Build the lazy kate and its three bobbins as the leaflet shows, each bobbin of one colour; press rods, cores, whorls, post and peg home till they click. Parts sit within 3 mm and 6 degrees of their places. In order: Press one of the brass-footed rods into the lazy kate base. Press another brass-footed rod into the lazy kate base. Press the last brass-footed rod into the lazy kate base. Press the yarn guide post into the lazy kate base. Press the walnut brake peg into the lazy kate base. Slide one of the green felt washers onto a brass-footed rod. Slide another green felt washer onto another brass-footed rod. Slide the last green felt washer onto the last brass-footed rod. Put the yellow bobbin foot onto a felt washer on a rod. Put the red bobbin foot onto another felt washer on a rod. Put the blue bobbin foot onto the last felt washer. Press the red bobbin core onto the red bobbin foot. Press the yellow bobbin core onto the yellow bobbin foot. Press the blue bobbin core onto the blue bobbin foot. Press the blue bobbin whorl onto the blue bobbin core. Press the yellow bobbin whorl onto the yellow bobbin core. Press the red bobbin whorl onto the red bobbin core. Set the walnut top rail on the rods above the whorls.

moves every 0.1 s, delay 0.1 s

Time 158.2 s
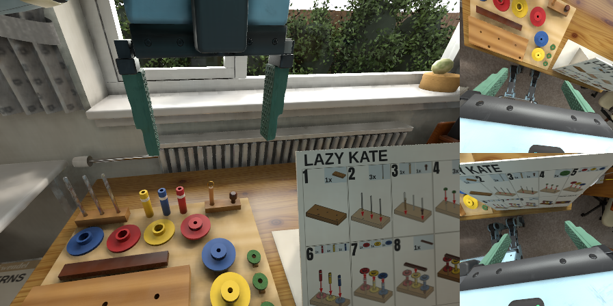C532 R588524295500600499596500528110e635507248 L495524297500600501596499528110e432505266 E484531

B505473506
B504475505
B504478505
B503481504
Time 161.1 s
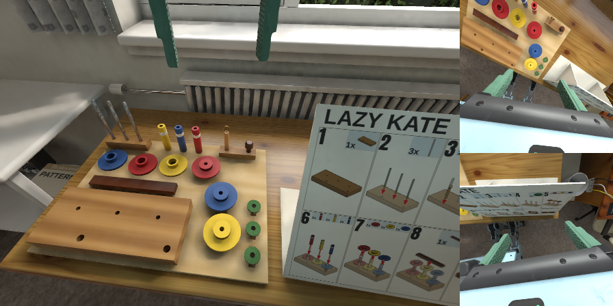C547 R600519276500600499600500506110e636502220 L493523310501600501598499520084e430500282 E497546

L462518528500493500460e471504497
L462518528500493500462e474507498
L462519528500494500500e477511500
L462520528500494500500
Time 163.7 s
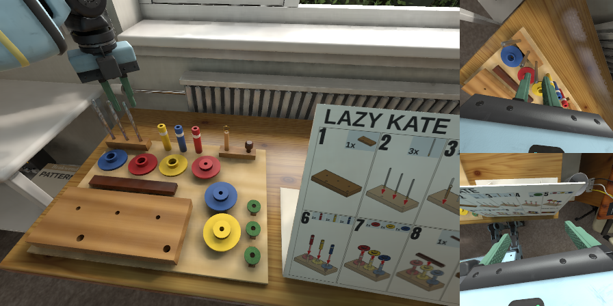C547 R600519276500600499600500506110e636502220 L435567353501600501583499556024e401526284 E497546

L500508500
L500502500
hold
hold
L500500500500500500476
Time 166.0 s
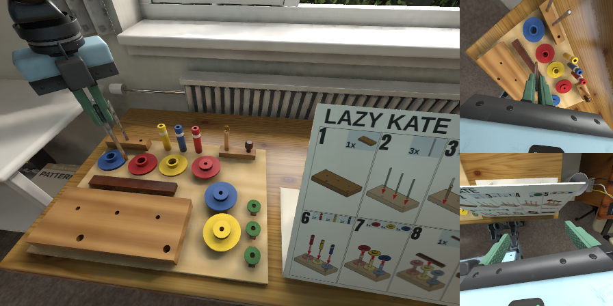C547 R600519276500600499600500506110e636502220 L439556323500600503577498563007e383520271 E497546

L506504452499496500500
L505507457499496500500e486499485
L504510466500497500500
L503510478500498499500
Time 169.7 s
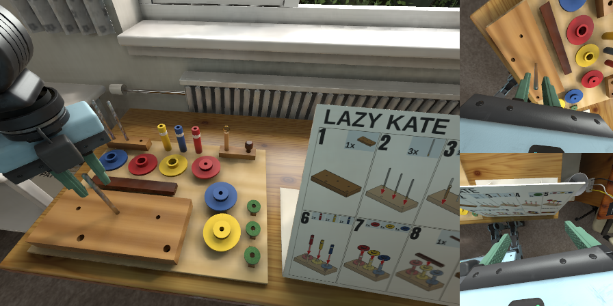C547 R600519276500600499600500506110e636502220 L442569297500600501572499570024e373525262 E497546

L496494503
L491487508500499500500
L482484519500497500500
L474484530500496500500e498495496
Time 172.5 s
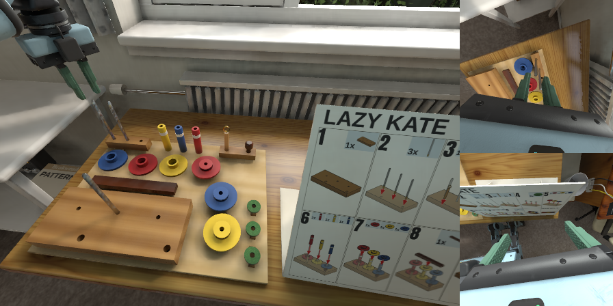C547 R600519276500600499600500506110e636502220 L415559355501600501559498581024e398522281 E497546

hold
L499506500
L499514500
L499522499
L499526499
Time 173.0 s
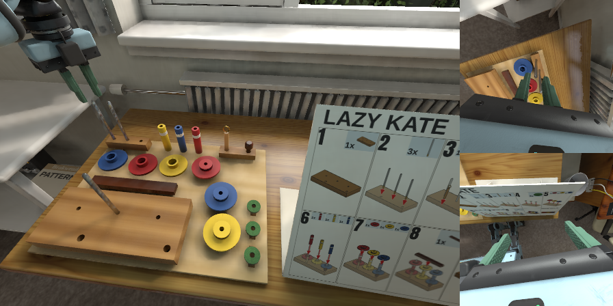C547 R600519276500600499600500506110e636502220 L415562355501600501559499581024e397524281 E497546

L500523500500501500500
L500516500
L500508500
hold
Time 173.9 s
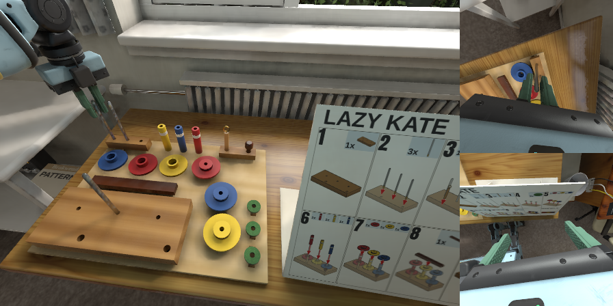C547 R600519276500600499600500506110e636502220 L415572355501600501559499580009e394529281 E497546

hold
hold
L500497500
L500491500
L501484500
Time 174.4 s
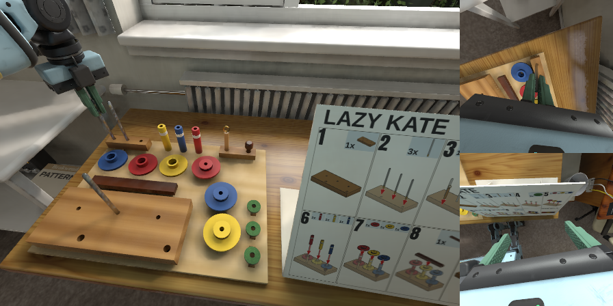C547 R600519276500600499600500506110e636502220 L415571355501600501559499580007e394529281 E497546

L500478500
L500477492500499500500e497486495
L502478479500497501500
L503482466500496500500
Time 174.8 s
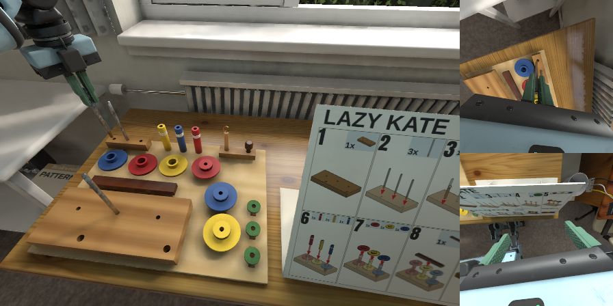C547 R600519276500600499600500506110e636502220 L415562352501600501558499581007e395524280 E497546

L503488457500496500500
L504492453500496500500e467497472
L504494451499496499500
L504497450499496499500
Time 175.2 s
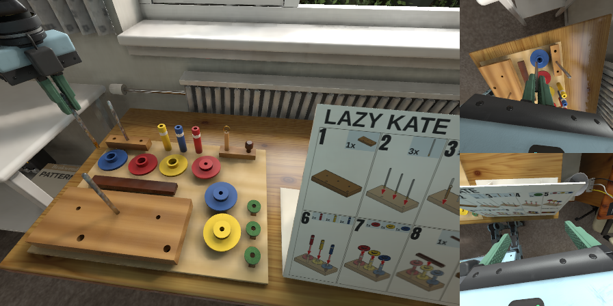C547 R600519276500600499600500506110e636502220 L417557334500600502553498585007e381522269 E497546

L504499451499496500500
L505501451499496500500
L505503451499496499500e480502473
L504507457499496500500
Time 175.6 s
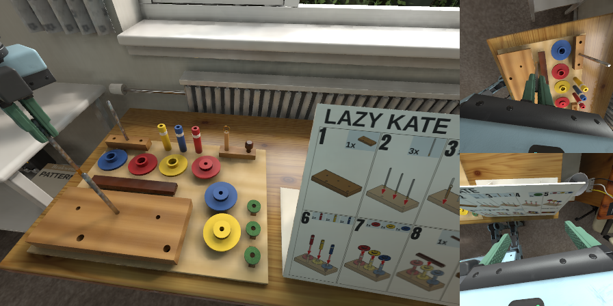C547 R600519276500600499600500506110e636502220 L419557312500600502548498588007e370523257 E497546

L503510466499497500500
L502510479499498499500
L501508491
L500505498
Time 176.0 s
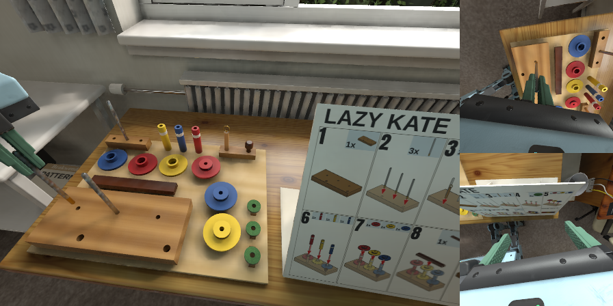C547 R600519276500600499600500506110e636502220 L420561299501600501544499590007e365525249 E497546

L500503500
hold
hold
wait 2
L501503500500499500500
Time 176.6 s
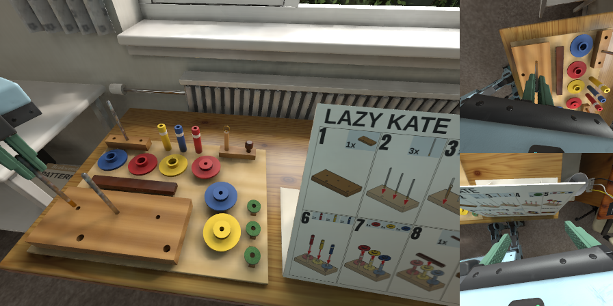C547 R600519276500600499600500506110e636502220 L420562299501600501544499590007e364526248 E497546

L501507500
L500509500
L500509500
L500511500
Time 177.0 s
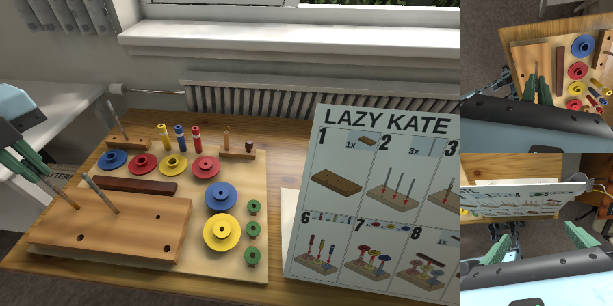C547 R600519276500600499600500506110e636502220 L420565299501600501544499590007e364527248 E497546

L500514500
L500512500
L500508500
L500505500
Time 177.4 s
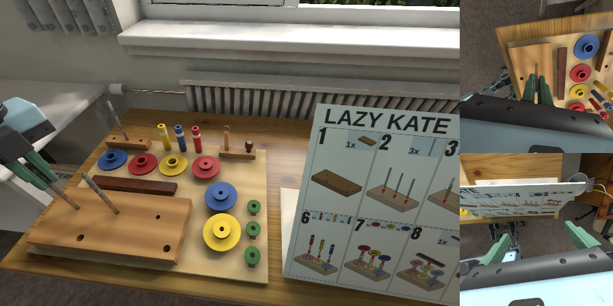C547 R600519276500600499600500506110e636502220 L420569299501600501544499590007e363529248 E497546

hold
hold
L500502500
L500499500
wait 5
L500498500
hold
hold
L500498500500500500517
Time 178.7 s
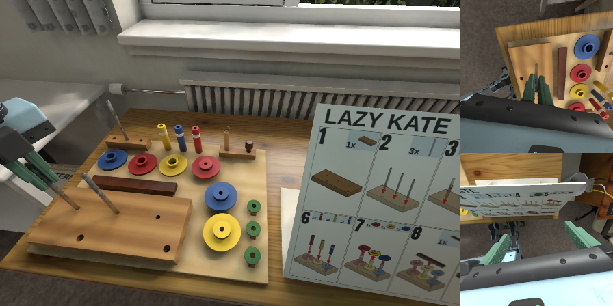C547 R600519276500600499600500506110e636502220 L420569299501600501544499590007e363529248 E497546

hold
hold
hold
L500495500
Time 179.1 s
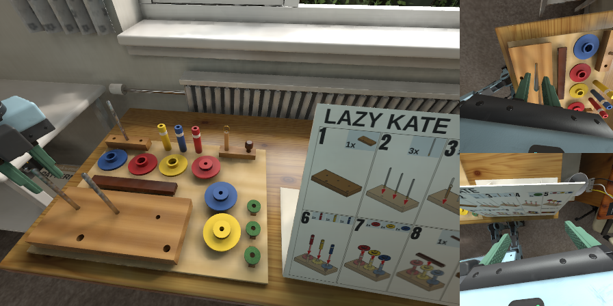C547 R600519276500600499600500506110e636502220 L420569299501600501544499590024e363529248 E497546

L500485501
L500471504e505486504
L501458509e509479508
L502455519
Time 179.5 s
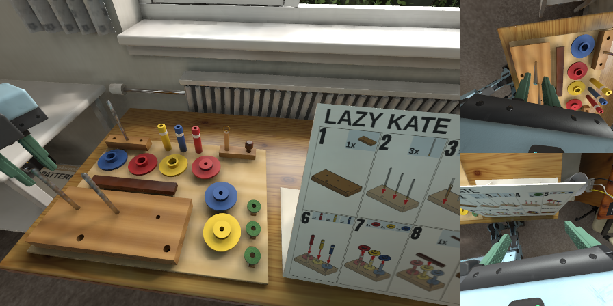C547 R600519276500600499600500506110e636502220 L420562300501600501544499590024e365526249 E497546

L503460531
L504471542
L505484550
L505497554e531493531
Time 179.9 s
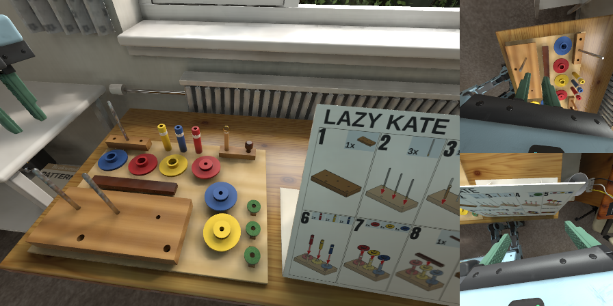C547 R600519276500600499600500506110e636502220 L421545313502600501544499590024e373518259 E497546

L505507554e531496528
L505515553
L504522552
L504526547
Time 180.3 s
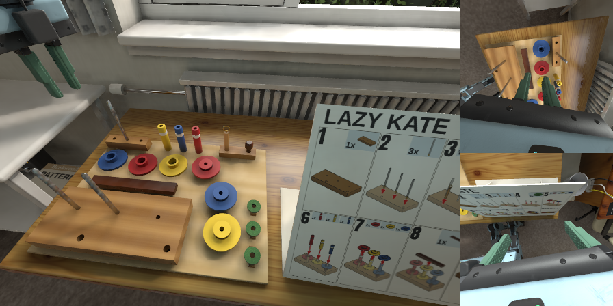C547 R600519276500600499600500506110e636502220 L423546336501600500544499590024e387516272 E497546

L503527539
L502523527
L501516513
L499509505
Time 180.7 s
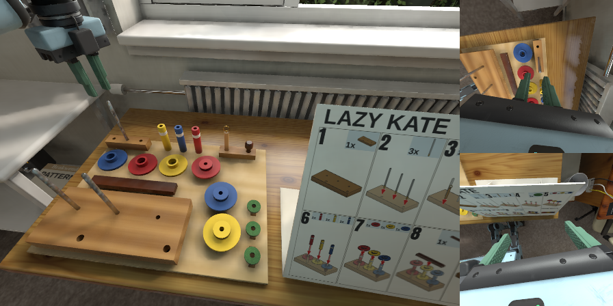C547 R600519276500600499600500506110e636502220 L425557353501600500544499590024e400521282 E497546

L499504501
hold
hold
hold
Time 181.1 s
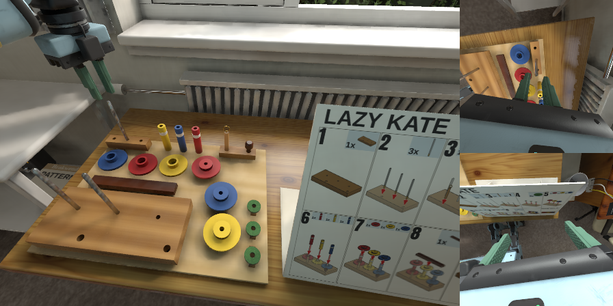C547 R600519276500600499600500506110e636502220 L425558354501600501544499590024e400522282 E497546

hold
hold
hold
L500501500
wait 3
L500506500
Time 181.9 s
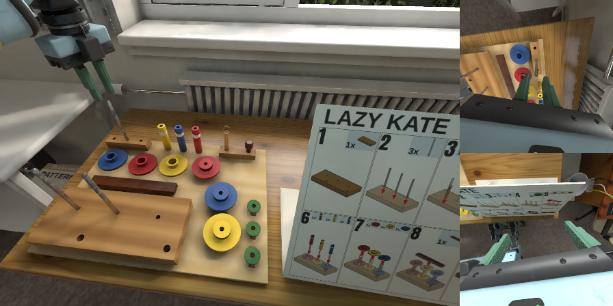C547 R600519276500600499600500506110e636502220 L425559354501600501544499590024e400522282 E497546

L500514500
L499523500e494508498
L499527500
L500523500
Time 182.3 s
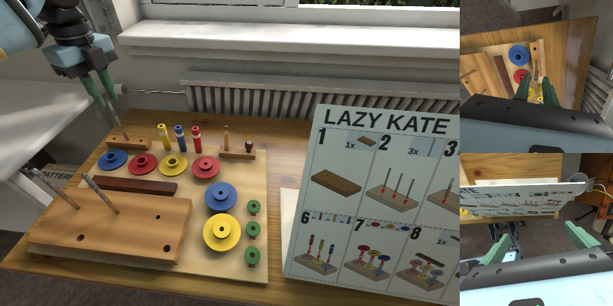C547 R600519276500600499600500506110e636502220 L425564354501600501544499590024e398524282 E497546

L501516500
L500507500
hold
hold
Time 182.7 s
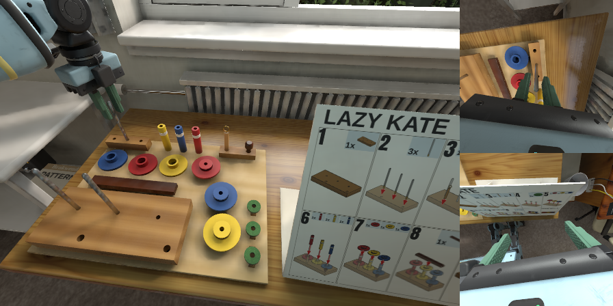C547 R600519276500600499600500506110e636502220 L425572354501600501544499590024e397528282 E497546

hold
L500500500501500501476
hold
L500500500500500500500
hold
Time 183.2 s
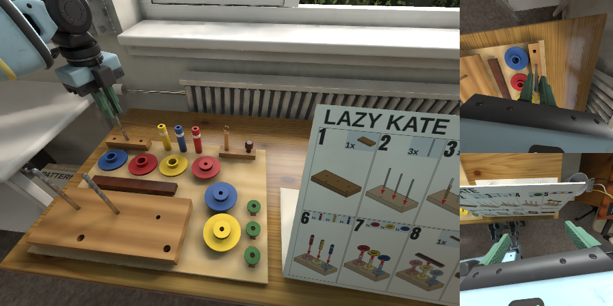C547 R600519276500600499600500506110e636502220 L425572354500600502544498590008e396528282 E497546

hold
hold
L501497500
L501491500
L500484500
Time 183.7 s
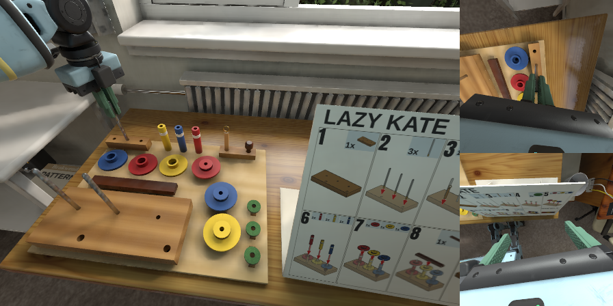C547 R600519276500600499600500506110e636502220 L425572354500600502544498590007e397528282 E497546

L500479500
L504477493500499500500
L512478480500497500500
L519483469500497500500e484488488
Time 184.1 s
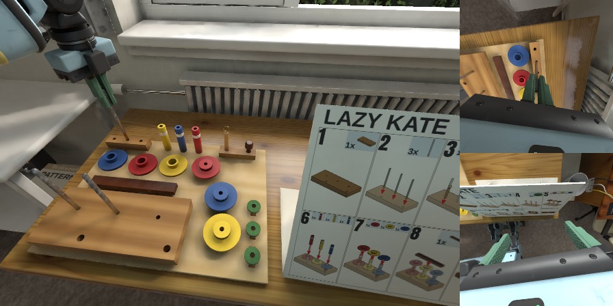C547 R600519276500600499600500506110e636502220 L425563353500600502543498590007e397524281 E497546

L524488462500497500500
L526492458499496500500
L527495457499496499500
L527497457499497499500
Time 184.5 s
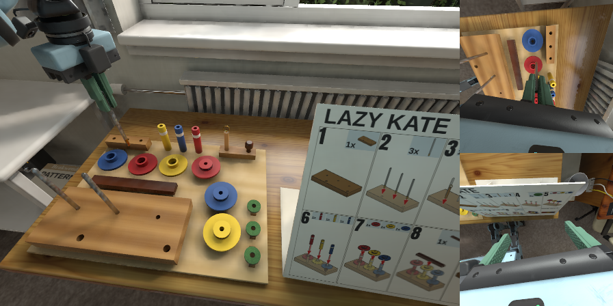C547 R600519276500600499600500506110e636502220 L435557337500600502538498592007e390520276 E497546

L527497457500497500500e492494492
L528498456500497500500e495493494
L528500456499497500500e498493496
L527502457499497500500
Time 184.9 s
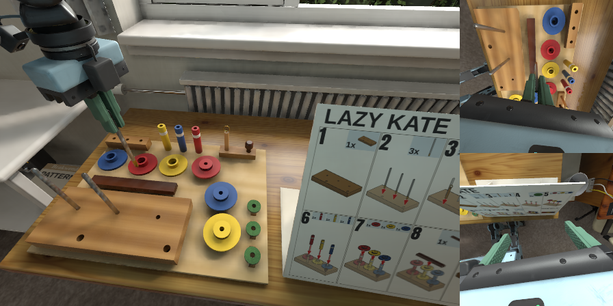C547 R600519276500600499600500506110e636502220 L448556318500600502534498594007e386519273 E497546

L527504457499497499500
L525507461500497499500
L520510469500496500500
L514510479
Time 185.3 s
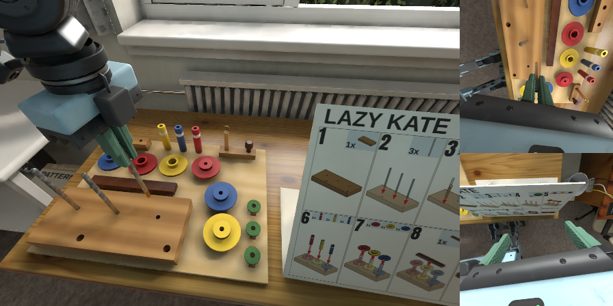C547 R600519276500600499600500506110e636502220 L459558300500600502530498595007e387516272 E497546

L507508490
L502505498
hold
L500501500
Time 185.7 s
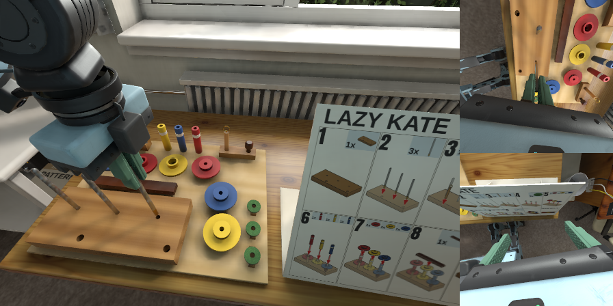C547 R600519276500600499600500506110e636502220 L463562295500600502528498596007e389517274 E497546

hold
hold
hold
L500503500
L500507499499499500500
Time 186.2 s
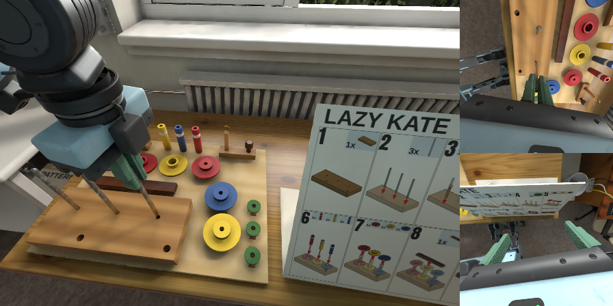C547 R600519276500600499600500506110e636502220 L463562295500600502528498596007e389517274 E497546

L500509499
L500509500500500500500
L500511500e499502500
L500514500
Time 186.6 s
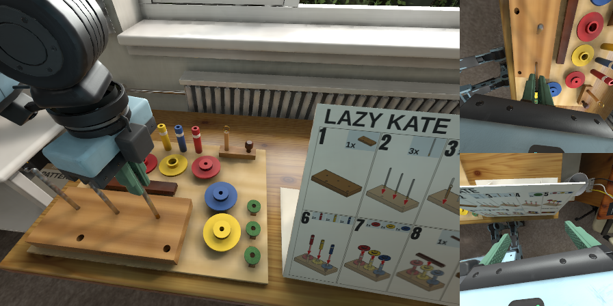C547 R600519276500600499600500506110e636502220 L463566295500600501527499596007e388519274 E497546

L500512500
L500509500
hold
L500505499
hold
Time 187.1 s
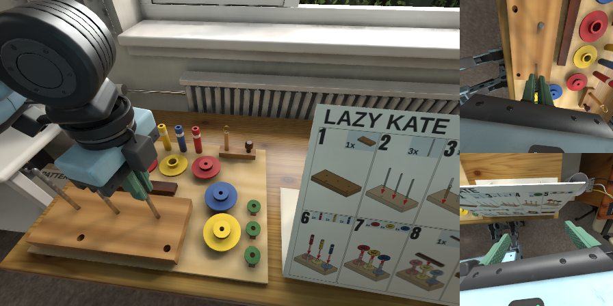C547 R600519276500600499600500506110e636502220 L463570295500600501527499596007e388520274 E497546

hold
L501502499
L501500499
L501499499
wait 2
L500499499500500500523
hold
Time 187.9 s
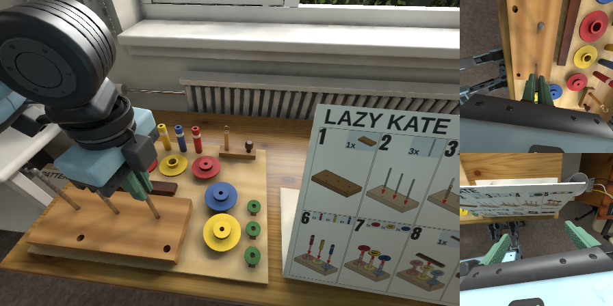C547 R600519276500600499600500506110e636502220 L463570295500600501527499596007e388520274 E497546

hold
hold
L500495500
L501486501
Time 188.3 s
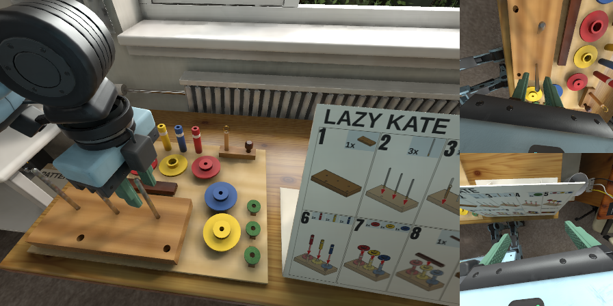C547 R600519276500600499600500506110e636502220 L463570294500600501527499596030e388520274 E497546

L503473504
L506461508500499500500
L511458517500498500500
L518465528500497500500e527481509
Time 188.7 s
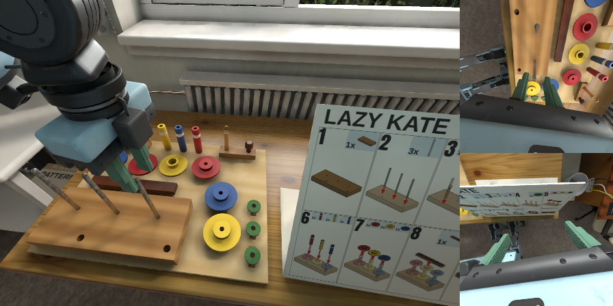C547 R600519276500600499600500506110e636502220 L464558296500600501526499596030e390515274 E497546

L524479536500496500500e533486513
L527493541500496500500
L528505542500496500500
L527514542500496500500
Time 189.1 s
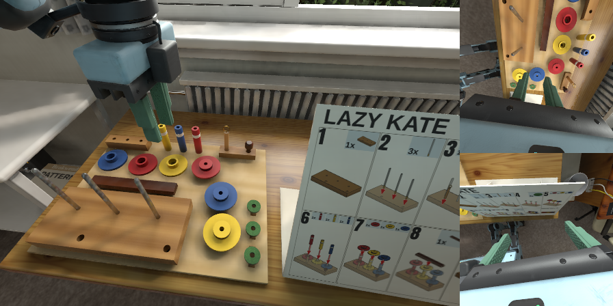C547 R600519276500600499600500506110e636502220 L473548311500600501521499598030e404510280 E497546

L527519541501497500500
L526524541501497500500
L525527539501497500500
L525531537501497499500e539516510
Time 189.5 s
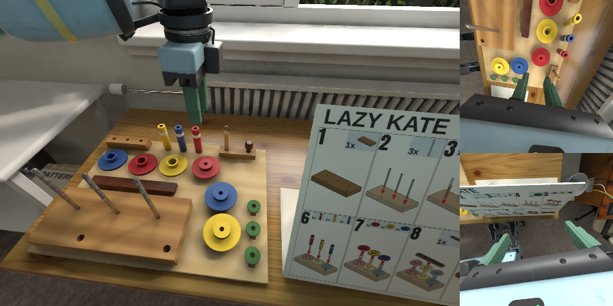C547 R600519276501600499600500506110e636502220 L485555329500600500516500599030e421514287 E497546

L522531532501497499500e536515507
L517529526501497500500
L511523518
L505515509501499500500
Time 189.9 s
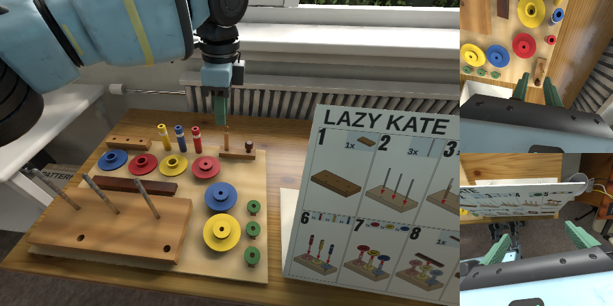C547 R600519276500600499600500506110e636502220 L494567343501600500511500599030e438521291 E497546

L502508503
L500504501
hold
hold
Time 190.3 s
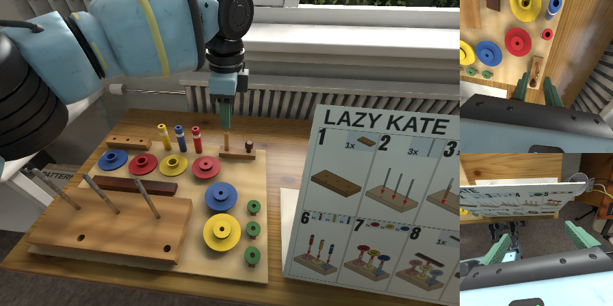C547 R600519276500600499600500506110e636502220 L496572346501600501510499599030e440524291 E497546

hold
hold
L500506501
L500513501
L500522501
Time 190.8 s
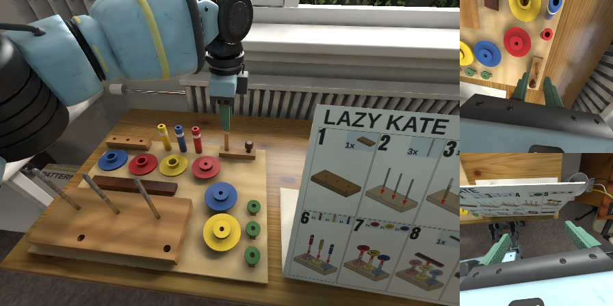C547 R600519276500600499600500506110e636502220 L496574346501600501510499599030e440525292 E497546

L500526501
L500523501
L500515501
L500507500
